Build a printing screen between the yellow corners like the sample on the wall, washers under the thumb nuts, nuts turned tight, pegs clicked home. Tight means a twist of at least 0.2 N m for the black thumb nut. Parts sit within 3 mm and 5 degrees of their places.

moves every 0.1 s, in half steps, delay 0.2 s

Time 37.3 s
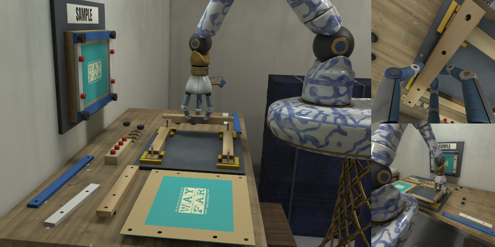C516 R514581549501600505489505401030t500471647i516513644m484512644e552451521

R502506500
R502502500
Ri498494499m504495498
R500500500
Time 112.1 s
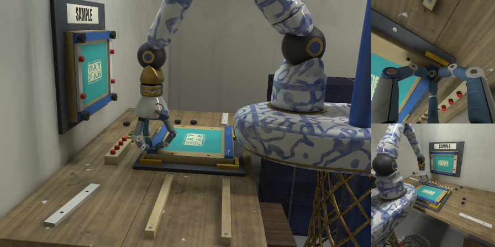C516 R480587487501600501401501511024t500480632i517510633m483510633e522454481

R484476555500504500500
R477480579500506500500
R474486594500506500500
R473492596500506500500
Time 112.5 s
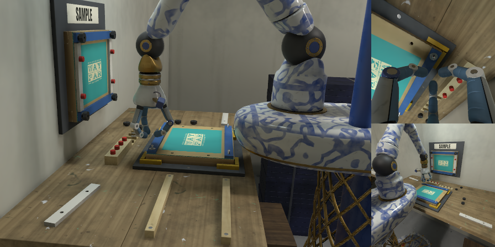C516 R478580496501600501401500513024t500480632i517510633m483510633e524451485

R471496597500506500500
R471500599500506500500e479522542
R473504598500506502500
R473506596500506502500
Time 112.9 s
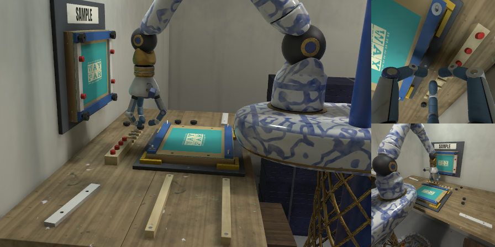C516 R472578517501600500402501518024t500480632i517510633m483510633e521453496

R471510599502506500500
R471516599502506500500
R474522592500504502500
R476528585500504502500
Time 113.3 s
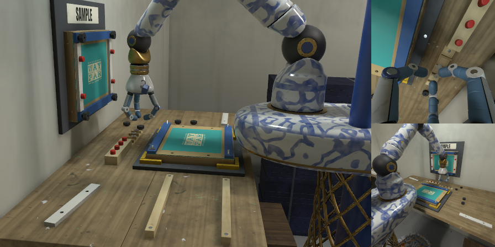C516 R466580538501600500403501523024t500480632i517510633m483510633e516460506

R481534568502504502500
R487536540
R494526518500502502500
R499512506
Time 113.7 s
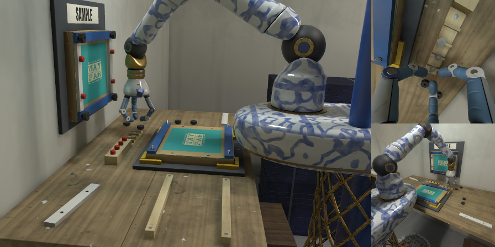C516 R461587555501600500403501525024t500480632i517510633m483510633e511470517

hold
hold
hold
hold
hold
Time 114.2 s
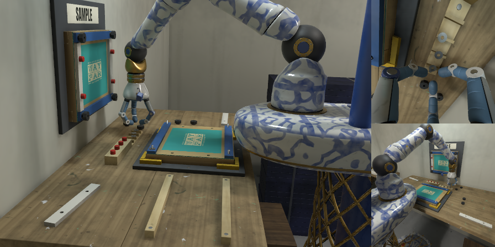C516 R461590556500600500403500526024t500480632i517510633m483510633e510473519

hold
R500512500
R500526500
R500530500
R500524500
R500514498
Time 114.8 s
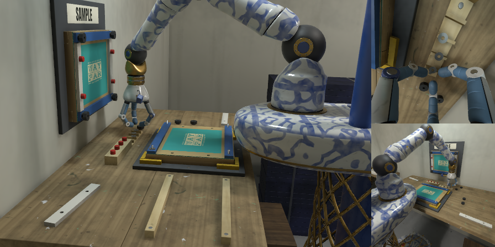C516 R461592556500600500403500526024t500480632i517510633m483510633e509475520

hold
hold
R500500500
hold
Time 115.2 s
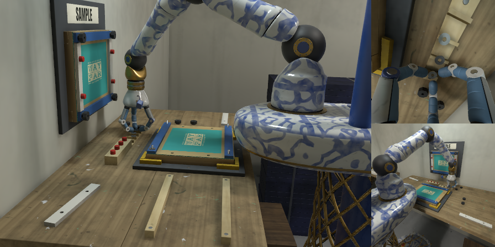C516 R461596556500600500403500526024t500480632i517510633m483510633e508477520

hold
R500502500
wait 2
Rt500503501i497499500m503498500
Rt500505501i496497500m505497500
Ri496497500
Rt500504501i496497500m505497500
Rt500503501i495498500m505497500
Rt500503501i495498500m505497500
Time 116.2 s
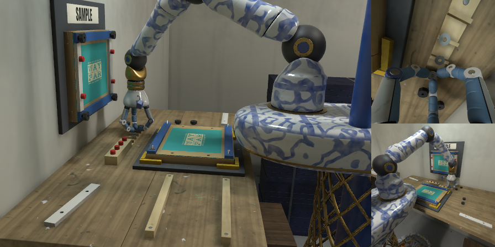C516 R461596556500600500403500526016t500484632i514508633m486508633e508477520

Rt500500499i498499498m502499498
Rt500502498i496498496m505497496
R500502500t500503497i495498495m505497495
Rt500503498i495498497
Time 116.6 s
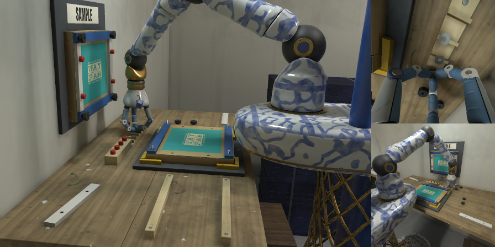C516 R461596556500600500403500526011t500486633i512506634m489506634e508477520

Rm505498497
hold
hold
R506478499
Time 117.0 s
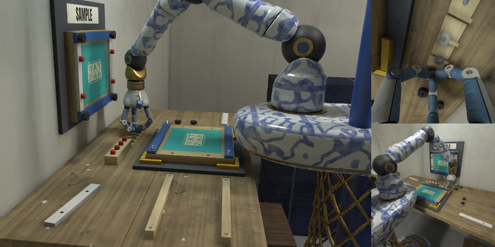C516 R461596556500600500403500526011t500486632i512506633m489506633e508477520

R518454498500502500500
R548444495500506500500
R576446493500508500500
R593456493500510500500
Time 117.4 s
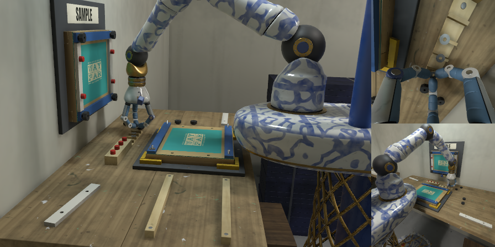C516 R462591556500600500404500527011t500486632i512506633m489506633e510473519

R597470492500512498500
R579488494500510498500
R554500496500506498500
R528504498500504498500
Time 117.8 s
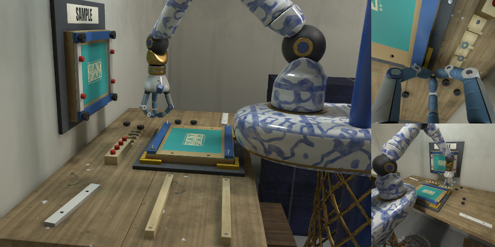C516 R481582554499600501406499533011t500486632i512506633m489506633e521457517

hold
R500500500500500498500
hold
hold
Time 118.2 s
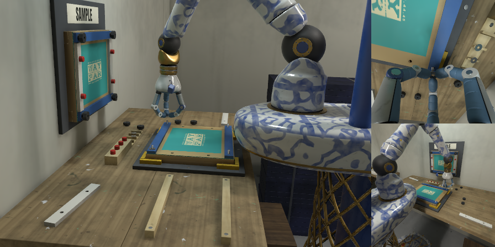C516 R488582553500600501407500537011t500486632i512506633m489506633e524455517

hold
hold
R500506500
R502514500
R502516500
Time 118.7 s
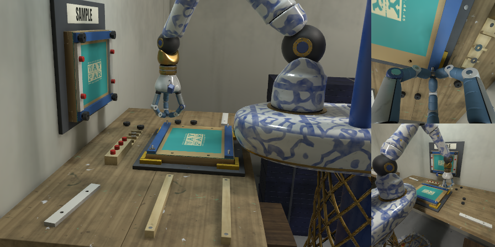C516 R488582553500600500407500536011t500486632i512506633m489506633e524455517

R500516500
R500514500
R500512502
R500508502
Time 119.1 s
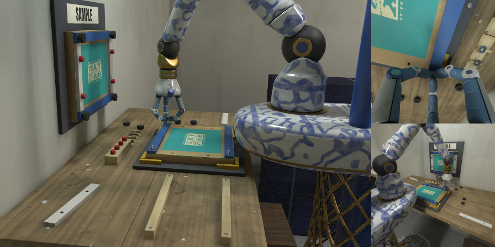C516 R488585553500600500407500536011t500486632i512506633m489506633e522457518

R500502500
hold
hold
R500502500t500502499i497498498m503498498
R500504500t500501499i499499499m501499499
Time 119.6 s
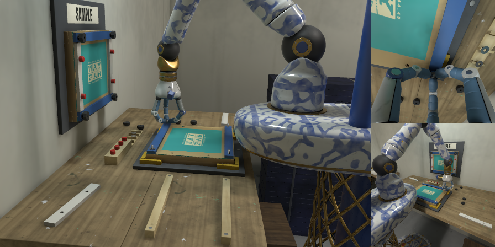C516 R488587553500600500407500536011t500486632i512506633m489506633e522458519

Rt500499500i501500500m499500500
Rt500498500i501501500m499501500
R500500500t500498500i502502500m498501500
Rt500495500i505503500m494504500
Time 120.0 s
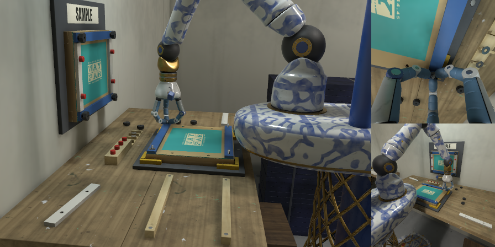C516 R488587553500600500407500536012t500485632i512506633m488506633e521458519

Rt500496500m495503500
Ri503502500
R500496500
R500476500
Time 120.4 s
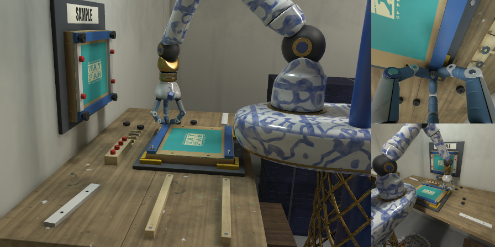C516 R488587553500600500407500536021t500481632i516509633m484509633e521458519

R502456500
R502450500
R500456500
R498474500
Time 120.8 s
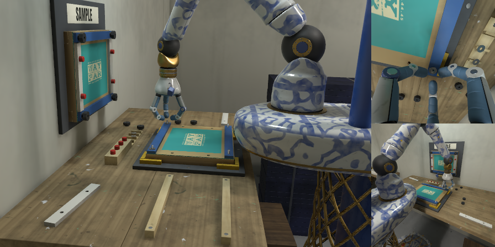C516 R488582553500600500407500536024t500480632i517510633m483510633e524455518

R500490500
hold
hold
B499500500
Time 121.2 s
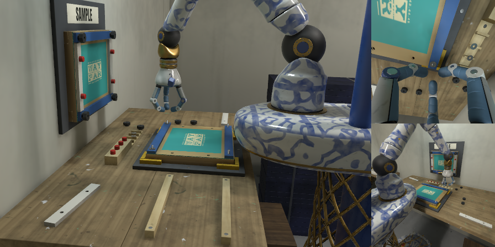C516 R488576553500600500407500536024t500480632i517510633m483510633e527452516

B492497500
B480492500
R504498501500500500500 B467487500
B459483500
B457482500
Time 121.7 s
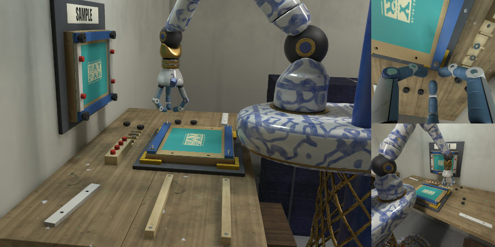C516 R492576554501600500407501536024t500480632i517510633m483510633e530452517

B461484500
B470488500
B483494500
hold
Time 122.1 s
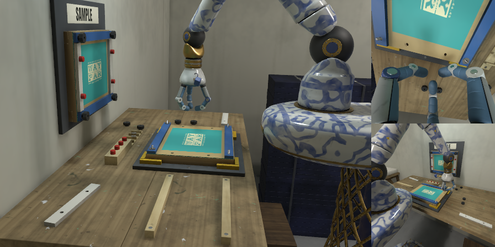C516 R511576560501600500407500536024t500480632i517510633m483510633e549452522

hold
hold
hold
hold
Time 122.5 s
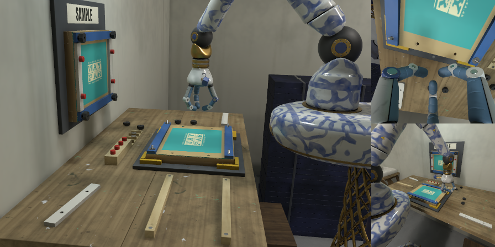C516 R515576560501600500407500536024t500480632i517510633m483510633e553452523

hold
R481502496500498500500
R461502490500494500500
R439506483500492500500
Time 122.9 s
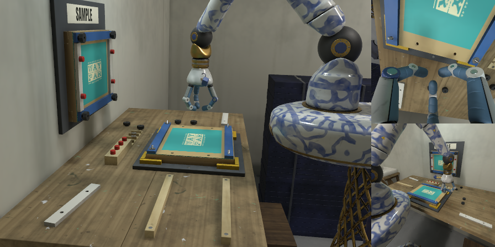C516 R515576560501600500407500536024t500480632i517510633m483510633e553452523

R419508479500490500500
R411510477500488500500
R409510478500486500500
R409512478500486502500
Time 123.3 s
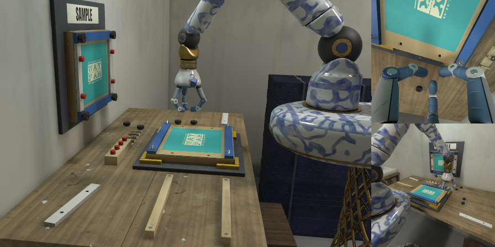C516 R502577558501600500405501531024t500480632i517510633m483510633e547457521

R407514478500488502500
R409518478500488502500
R409522478500488502500
R415526478500488502500
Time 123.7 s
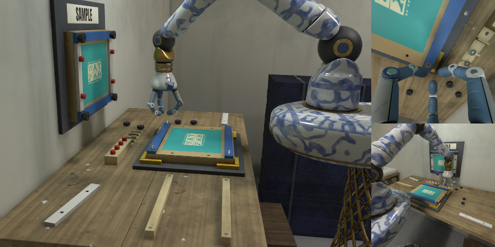C516 R482580553501600501402501522024t500480632i517510633m483510633e538468520

R424528482500490502500
R448530489498492502500
R470528495
R487516497
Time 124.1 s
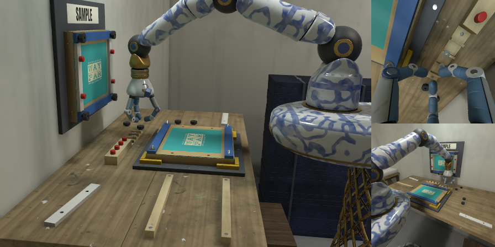C516 R465585549502600501401502514024t500480632i517510633m483510633e529485519

R496504499500500502500
R500500500
hold
hold
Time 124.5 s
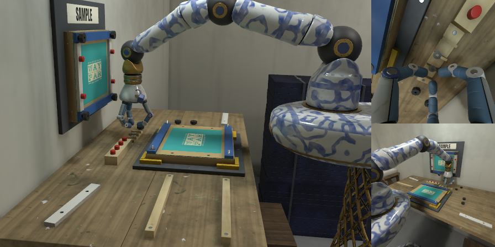C516 R459590548501600500401501511024t500480632i517510633m483510633e527491520

hold
hold
R500514502
R500528502
R500530502500500502500
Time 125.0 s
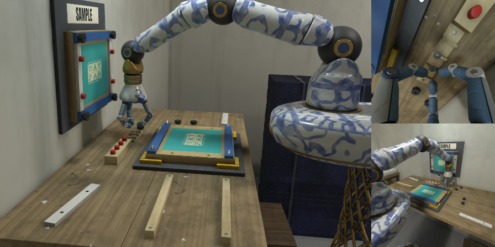C516 R459590548500600500401500511024t500480632i517510633m483510633e527491520

R500524500
R502514500
hold
hold
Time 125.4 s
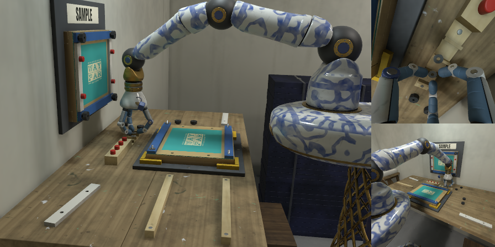C516 R460596548500600501401500511024t500480632i517510633m483510633e526494520

R500502500t500500501
hold
hold
R498502502t500499501
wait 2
R500502500t500502501i497499500m503499500
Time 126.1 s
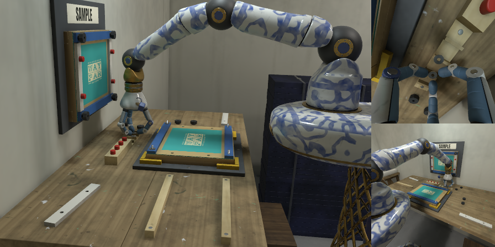C516 R460596548500600501401500511024t500480632i517510633m483510633e526494521

Rt500504501i496498500m505497500
Ri496497500
Rt500504501i496497500m505497500
Rt500503501i496497500m505497500
Rt500503501i495498500m505497500
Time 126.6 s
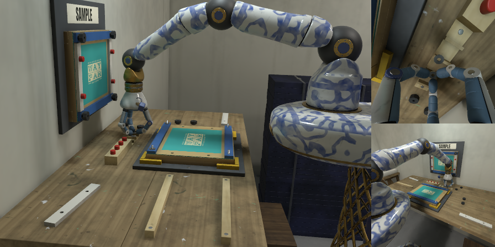C516 R460596548500600501401500511016t500484632i514508633m486508633e526494521

Rt500500499i498499499m502499499
R500502500t500502498i495498496m504498496
Rt500503497m505498495
Rt500503498m505498496
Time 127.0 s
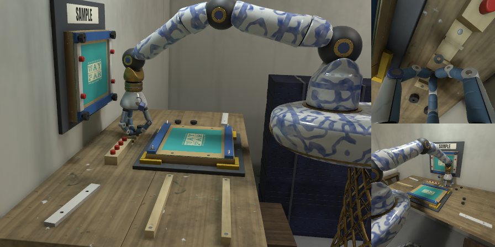C516 R460596548500600501401500511011t500485633i512506634m489506634e526494521

hold
Rm505498497
hold
R502496500
R505482495
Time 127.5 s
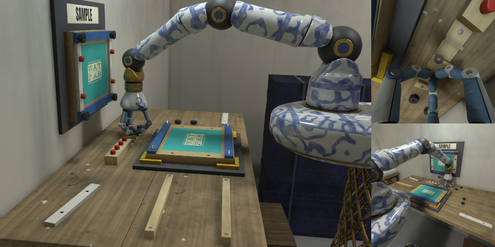C516 R460596548500600501401500511011t500485632i512506633m489506633e526494521

R513464487
R536458467
R560460447
R573466434
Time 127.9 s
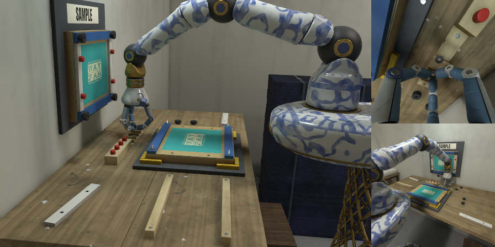C516 R462591546499600501401499511011t500485632i512506633m489506633e527489519

R578472429
R580478426
R580484426
R582488428
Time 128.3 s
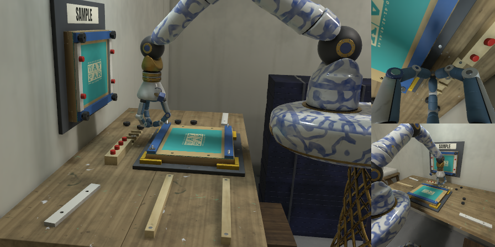C516 R478584531499600501401499511011t500485632i512506633m489506633e535470511

R582490428
R582490426
R580492426
R580494428
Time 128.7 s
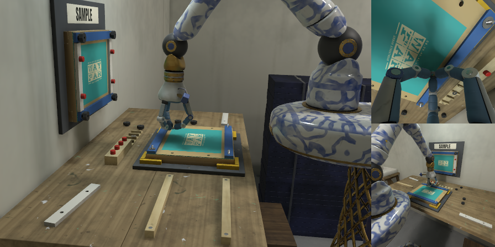C516 R495581515499600501401499511011t500485632i512506633m489506633e545457502

R580496428499500496500
R580498426
R580500426
R578502429
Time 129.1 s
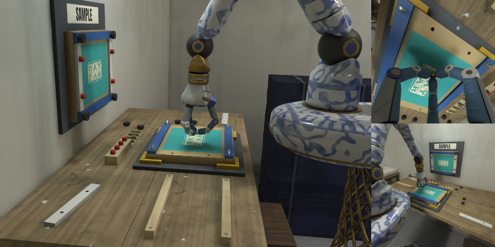C516 R513580499500600501401500511011t500485632i512506633m489506633e554448494

R573502434
R558506450
R539508466
R519504483
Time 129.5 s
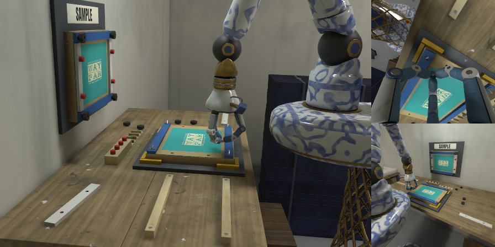C516 R527580486500600501401500511011t500485632i512506633m489506633e563444486

Ri495497496
R500500500
hold
hold
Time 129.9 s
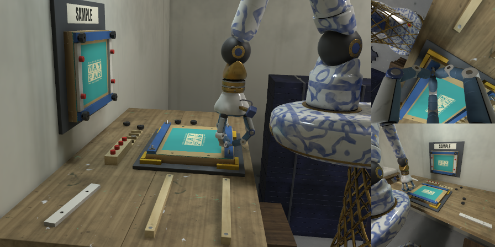C516 R533581481500600501401500511011t500485632i512506633m489506633e565443483

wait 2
R500506500
R500514500
R498516500
R500516500
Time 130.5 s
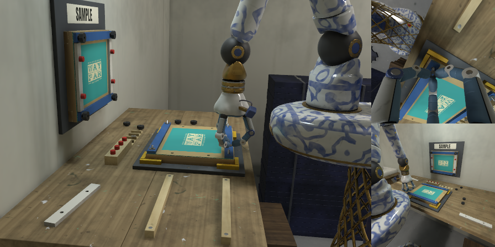C516 R533582481500600501401500511011t500485632i512506633m489506633e564444483

R500514500
R500512500
R500508500
hold
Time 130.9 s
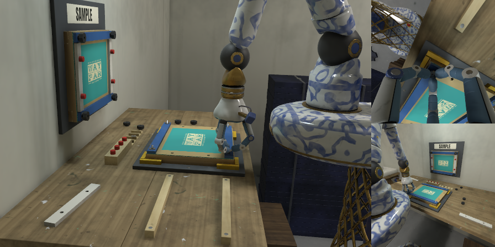C516 R532586481500600501401500511011t500485632i512506633m489506633e560446483

hold
hold
R500502500t500501499i498498498m502499499
R500504500t500501500i499500500m501500500
Rt500499500i501501500m499501500
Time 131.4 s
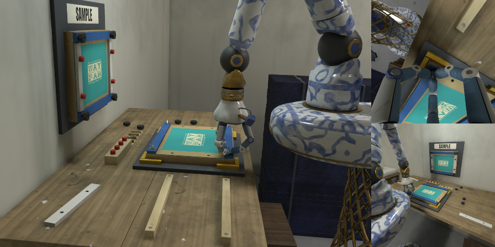C516 R532587481500600501401500511011t500485632i512506633m489506633e559447483

Rt500498500i502501500m498501500
Rt500497500i503501500m497501500
Rt500495500i505503500m494503500
Rt500497500
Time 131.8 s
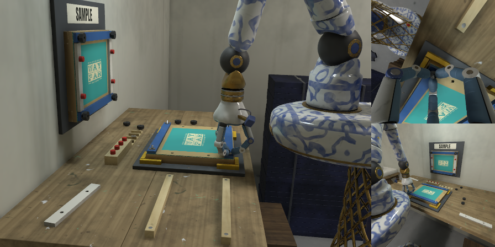C516 R533587481500600501401500511013t500485632i513507633m488506633e559447483

Rt500498500i502502500m497503500
R500496500
R500482502
R497468505500506500500
